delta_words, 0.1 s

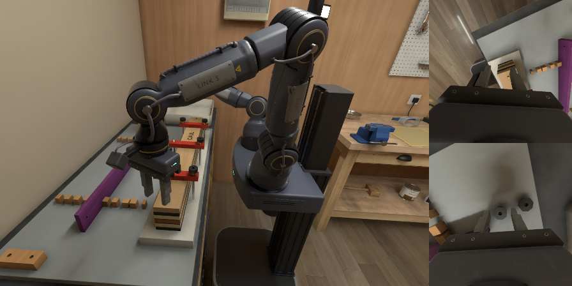R -392 541 1203, -17 98 5, 30 0 95, 46. L -120 339 366, 0 100 0, -87 0 49, 42. Base. Camera 590, 2 47 88, 100 -4 0

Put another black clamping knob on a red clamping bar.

R left 1 down 13 tipaway 0 L right 0
